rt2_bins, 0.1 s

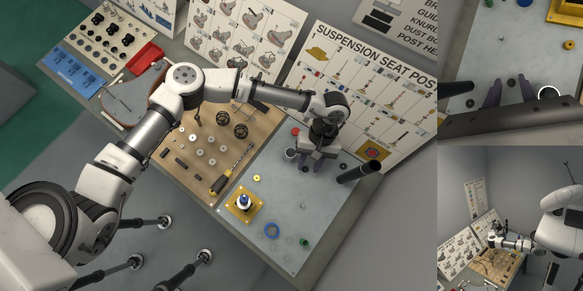R 678 -302 45, -42 -20 -89, -42 91 0, 35. Base. Camera 423 -233 790, 19 26 -95, 60 -80 -9

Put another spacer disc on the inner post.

0 128 128 128 128 128 128 173 128 128 128
